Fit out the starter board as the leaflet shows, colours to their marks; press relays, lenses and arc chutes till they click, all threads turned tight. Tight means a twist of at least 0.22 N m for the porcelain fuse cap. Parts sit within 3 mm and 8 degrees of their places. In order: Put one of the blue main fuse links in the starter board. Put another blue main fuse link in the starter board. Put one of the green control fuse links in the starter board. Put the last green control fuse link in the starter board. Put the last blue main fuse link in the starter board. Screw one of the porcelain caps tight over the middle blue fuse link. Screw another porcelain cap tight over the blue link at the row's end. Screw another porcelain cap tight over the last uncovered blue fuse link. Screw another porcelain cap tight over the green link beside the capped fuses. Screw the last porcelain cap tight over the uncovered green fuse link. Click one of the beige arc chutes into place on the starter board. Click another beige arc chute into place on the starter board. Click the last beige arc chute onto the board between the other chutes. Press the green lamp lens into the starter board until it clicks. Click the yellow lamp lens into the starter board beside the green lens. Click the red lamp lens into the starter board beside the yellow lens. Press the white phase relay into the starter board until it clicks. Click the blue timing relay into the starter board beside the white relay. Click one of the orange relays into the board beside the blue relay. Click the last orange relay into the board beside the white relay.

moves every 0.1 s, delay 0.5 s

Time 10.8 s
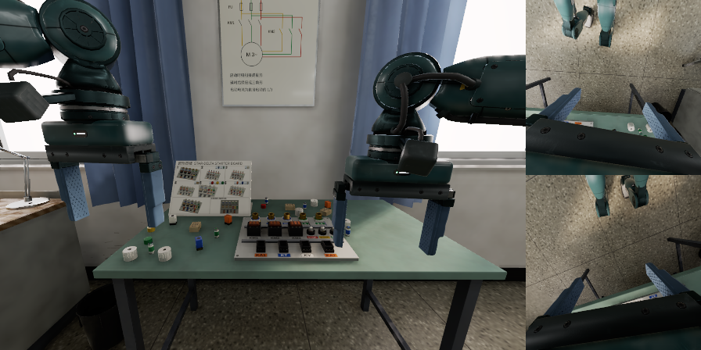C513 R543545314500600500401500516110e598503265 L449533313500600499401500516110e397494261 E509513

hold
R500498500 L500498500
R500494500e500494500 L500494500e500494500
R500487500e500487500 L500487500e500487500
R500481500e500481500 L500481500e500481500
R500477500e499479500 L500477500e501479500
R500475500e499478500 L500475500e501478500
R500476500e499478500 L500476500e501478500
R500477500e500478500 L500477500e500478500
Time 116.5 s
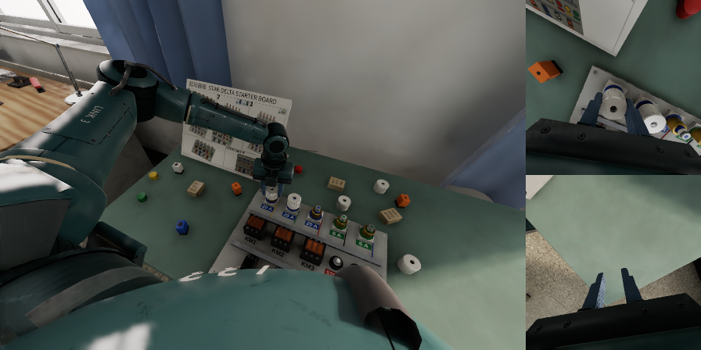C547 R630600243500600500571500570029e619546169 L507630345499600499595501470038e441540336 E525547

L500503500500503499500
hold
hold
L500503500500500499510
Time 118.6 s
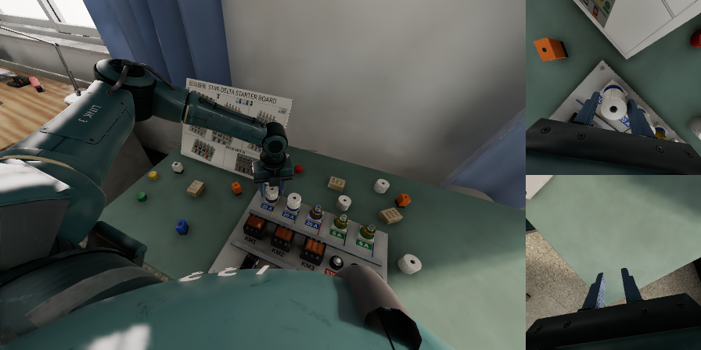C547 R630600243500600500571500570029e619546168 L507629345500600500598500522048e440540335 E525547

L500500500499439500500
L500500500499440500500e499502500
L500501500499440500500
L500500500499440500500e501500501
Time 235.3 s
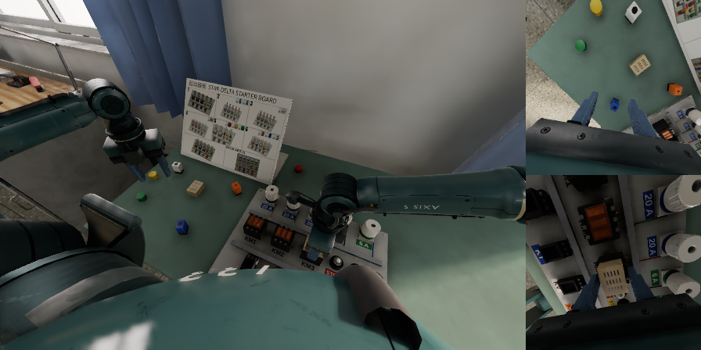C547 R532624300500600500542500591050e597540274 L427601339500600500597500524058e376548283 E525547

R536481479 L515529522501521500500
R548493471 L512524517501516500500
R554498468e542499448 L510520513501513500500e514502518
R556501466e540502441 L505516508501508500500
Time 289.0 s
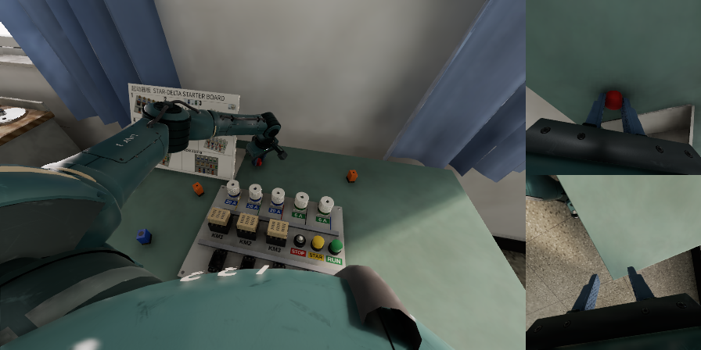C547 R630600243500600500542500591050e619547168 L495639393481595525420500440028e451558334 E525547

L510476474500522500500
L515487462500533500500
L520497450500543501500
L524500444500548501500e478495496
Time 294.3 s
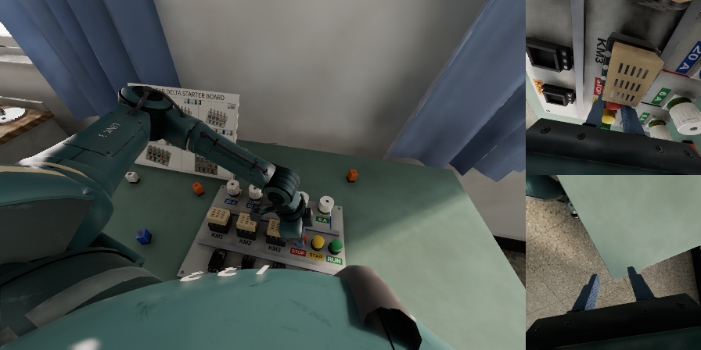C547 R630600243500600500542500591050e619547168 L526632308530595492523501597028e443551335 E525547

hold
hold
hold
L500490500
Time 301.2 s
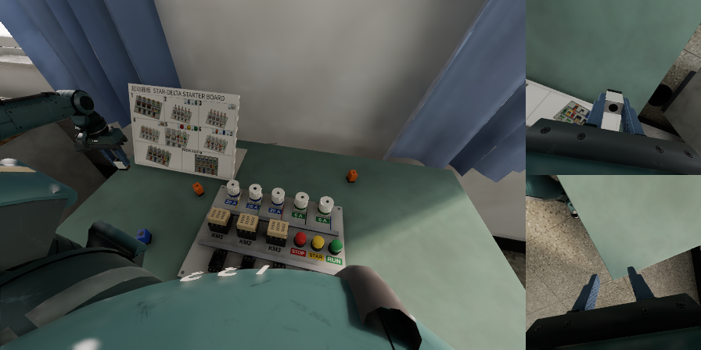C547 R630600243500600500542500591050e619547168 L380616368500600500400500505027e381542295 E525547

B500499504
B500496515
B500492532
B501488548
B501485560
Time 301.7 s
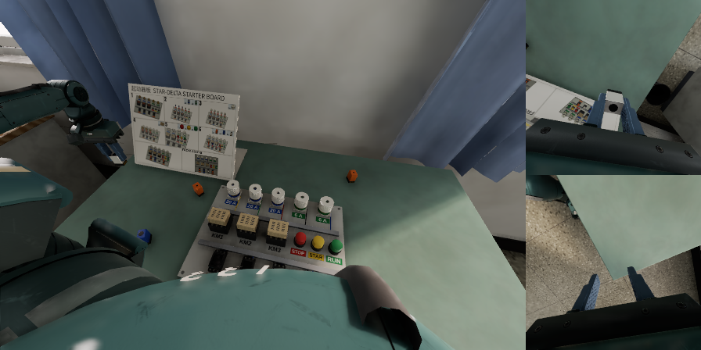C547 R630600243500600500542500591050e619547168 L380611368500600500400500505027e381541294 E525547

B501483568
B501482571
B501483571
B501484567
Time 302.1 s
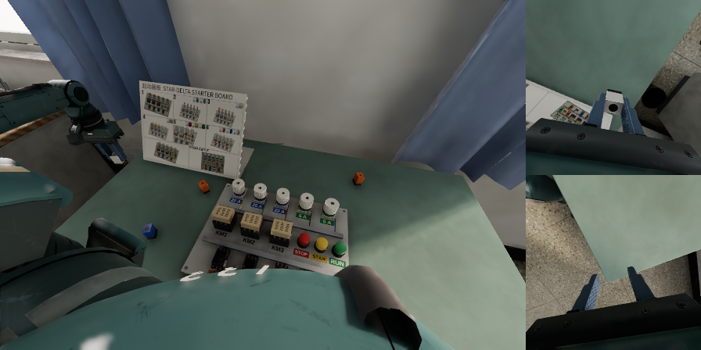C547 R630600243500600500542500591050e617547166 L380611368500600500400500505027e382541297 E525547

B501486557
B501489543
B500493527
hold
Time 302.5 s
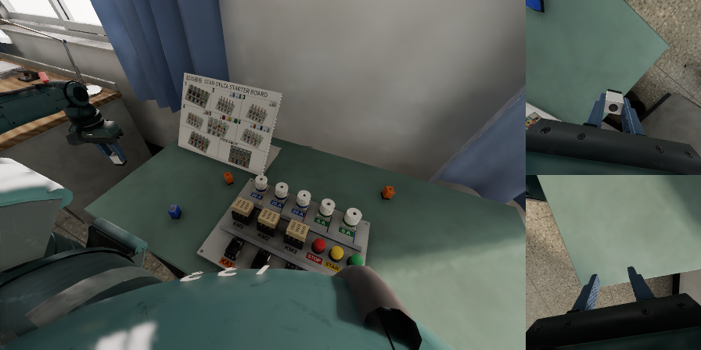C547 R630600243500600500542500591050e617547166 L380611368500600500400500505027e382541298 E525547

hold
hold
hold
hold
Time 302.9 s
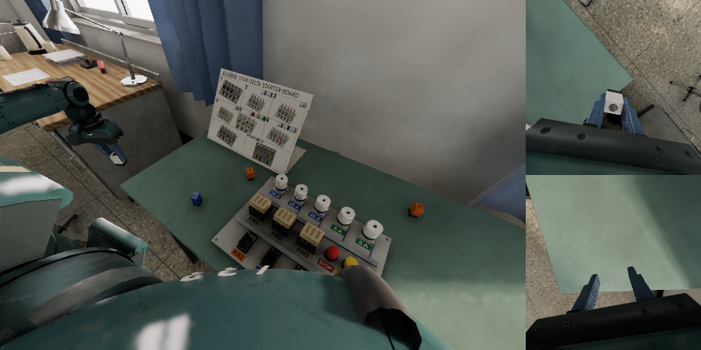C547 R630600243500600500543500591050e618547167 L380611368500600500400500505027e381541296 E525547

L501500499
L508500495500503500500
L517501490500508500500
L529501483500513500500
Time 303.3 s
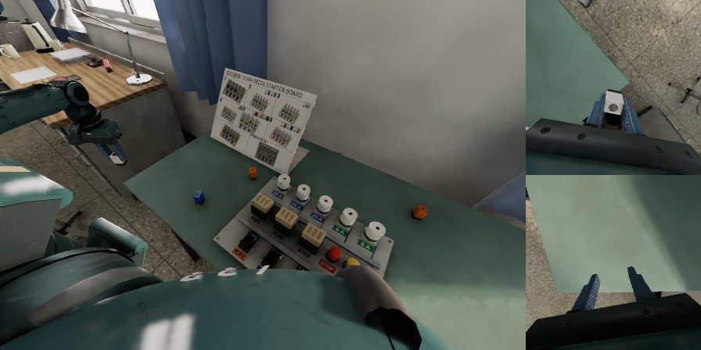C547 R630600243500600500542500591050e619547168 L380611368500600500400500505027e381541294 E525547

L539502477500517500500
L548503471500521500500
L553503468500523500500
L555503467500524500500
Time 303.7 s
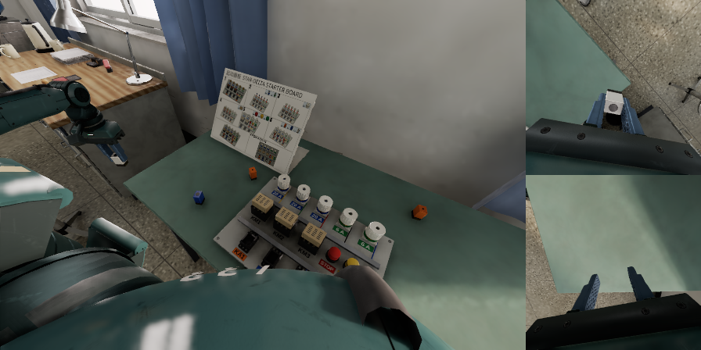C547 R630600243500600500542500591050e619547168 L383612367500600500400500508027e381542293 E525547

L556503467500524500500
L556504467499524500500
L556504467499525500500e504502507
L555503467499524499500
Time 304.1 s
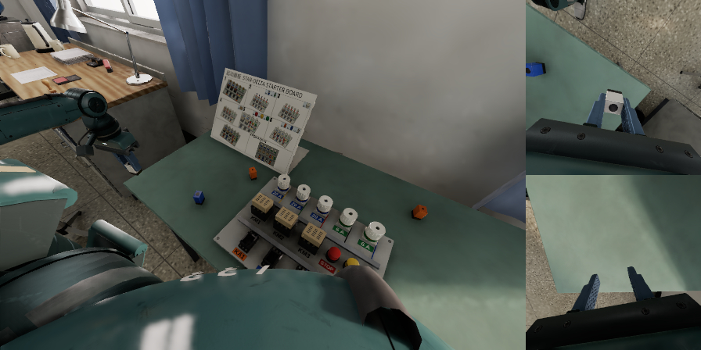C547 R630600243500600500543500591050e619547168 L399613357500600500406500534027e378542287 E525547

L554502467500524499500
L554503467500524500500
L555504467500524500500
L555504467499524500500e523500541
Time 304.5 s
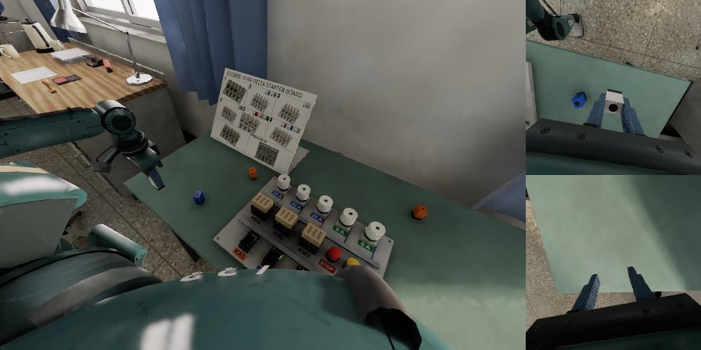C547 R630600243500600500542500591050e619547168 L422614343499600500423499564027e377541285 E525547

L554503467500524500500e530499546
L554503468500524500500e539500549
L554503468500524500500e548501551
L554503467499525500500
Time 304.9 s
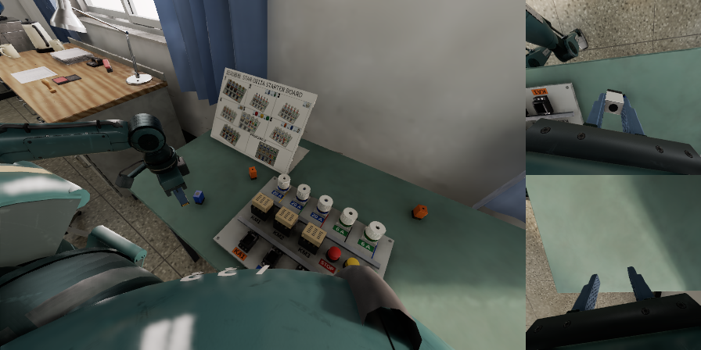C547 R630600243500600500542500591050e619547168 L445615330500600500450499587027e380542292 E525547

L554503468500525500500
L554503468500524500500
L554503468500523500500
L554503468500524499500
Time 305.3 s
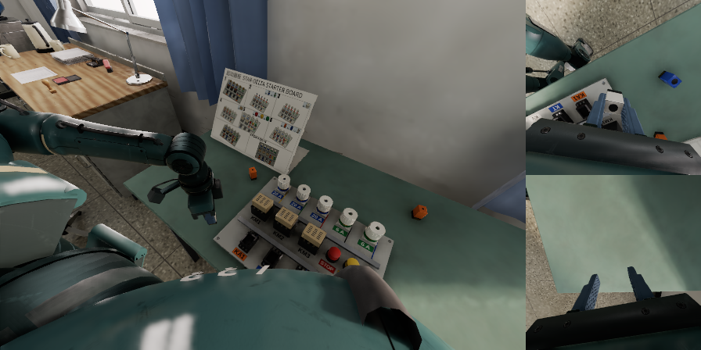C547 R630600243500600500542500591050e619547168 L468617316500600500483500599027e393542311 E525547

L553503469500524499500e577505512
L549503472500522500500
L543503475500519500500
L535505479499515500500
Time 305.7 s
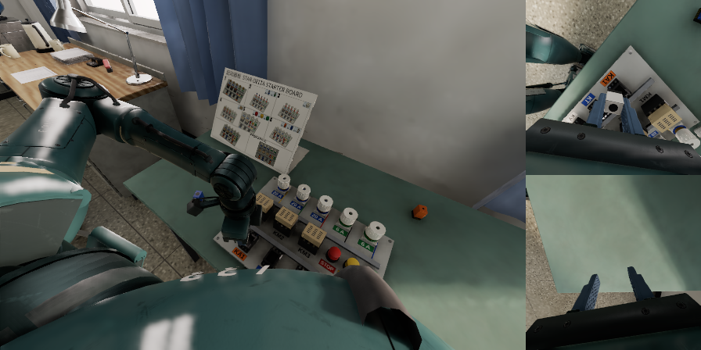C547 R630600243500600500542500591050e619547168 L491618302499600500518500598027e420544330 E525547

L526508485499511499500
L515511492500507499500
L506512497
hold
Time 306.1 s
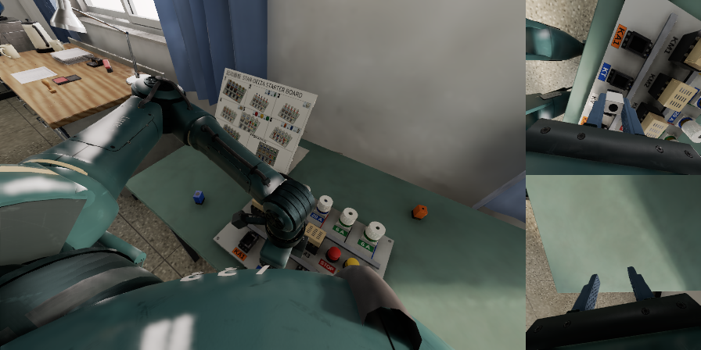C547 R630600243500600500542500591050e619547168 L512619289499600501549500587027e451547336 E525547

L500503500
L500500500
L500500500
hold
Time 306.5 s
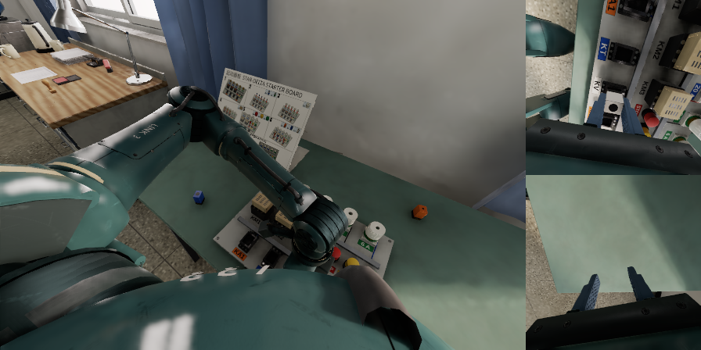C547 R630600243500600500542500591050e619547168 L521623284500600500561500579027e466550334 E525547

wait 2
L501505500
L503510500
L502512499
L501509499500501500500
L501506500
hold
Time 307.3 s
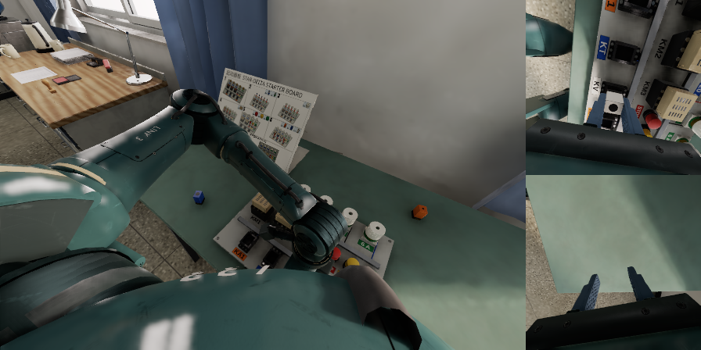C547 R630600243500600500543500591050e619547168 L521624283500600500561500580027e467551333 E525547

hold
L501507500
L501510500
L501512500
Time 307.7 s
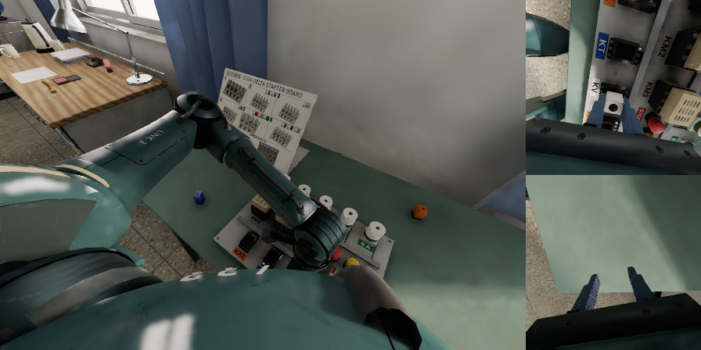C547 R630600243500600500543500591050e619547168 L522628283500600500561500579027e468554333 E525547

L501511500
hold
hold
hold
L501505500
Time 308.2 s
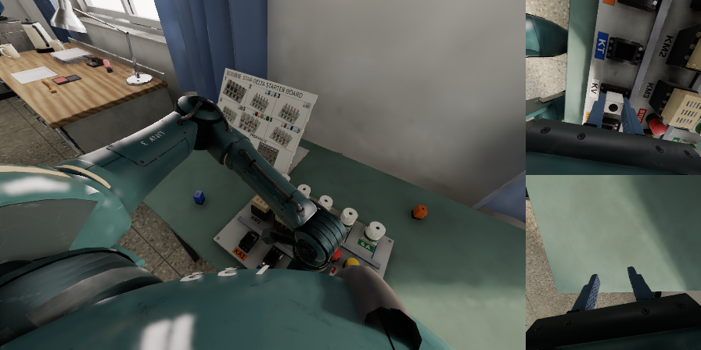C547 R630600243500600500542500591050e619547168 L522629283500600501561500579027e468554333 E525547

L501501500
L501499500
L501498500
hold
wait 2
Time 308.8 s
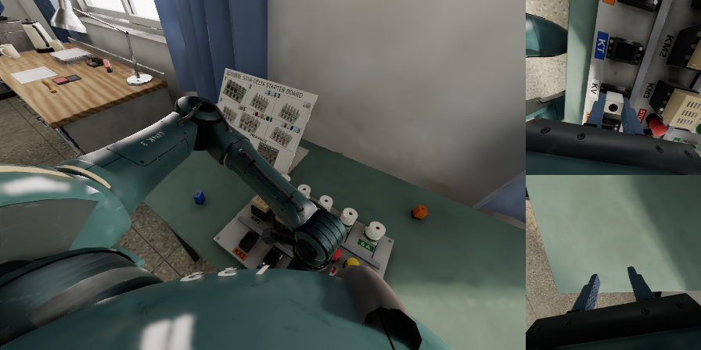C547 R630600243500600500542500591050e619547168 L522629283500600500561500579027e468554333 E525547

L501498500500500500513
L501499500
hold
hold
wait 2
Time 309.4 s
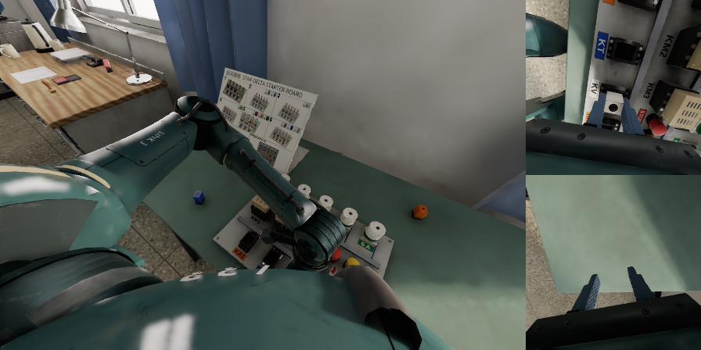C547 R630600243500600500542500591050e619547168 L522629283500600500561500579027e468554333 E525547

hold
L499491501
L497482502500499500500
L490476508500498499500
L479477515500496500510
